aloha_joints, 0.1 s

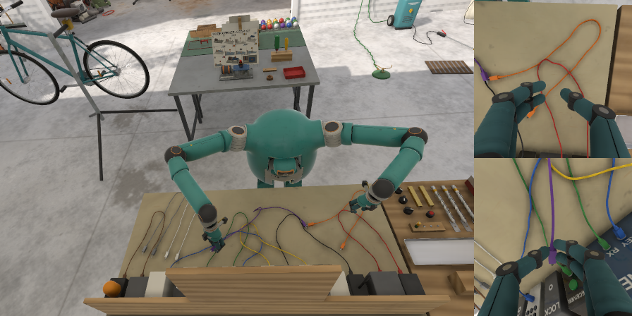R joints 112 82 -98 100 100 -73 -9, 516 -335 963, 12 -2 -99, 66 75 6, 6, tips 0 -13 145, 12 8 146, -12 11 146. L joints 103 91 -81 115 115 -91 -44, 372 310 994, -22 -5 -97, -1 100 -5, 22, tips 0 20 145, 12 -19 146, -12 -19 146. Torso joints 451. Base. Camera 974 -124 2038, -67 -9 -74, -2 99 -10
[1.792, 1.596, -1.410, 2.015, 2.003, -1.591, -0.771, 0.18, 0.000, 0.020, 0.145, 0.012, -0.019, 0.146, -0.012, -0.019, 0.146, 1.951, 1.435, -1.709, 1.745, 1.747, -1.268, -0.162, 0.04, 0.000, -0.013, 0.145, 0.012, 0.008, 0.146, -0.012, 0.011, 0.146, 0.451, 0.000, 0.000, 0.000]

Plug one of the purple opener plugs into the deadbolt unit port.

[1.793, 1.596, -1.410, 2.015, 2.003, -1.592, -0.770, 0.18, 0.000, 0.020, 0.145, 0.012, -0.020, 0.147, -0.012, -0.019, 0.146, 1.899, 1.489, -1.696, 1.653, 1.741, -1.253, -0.323, 0.00, 0.000, 0.005, 0.136, 0.012, -0.005, 0.139, -0.012, -0.005, 0.140, 0.451, 0.000, 0.000, 0.000]
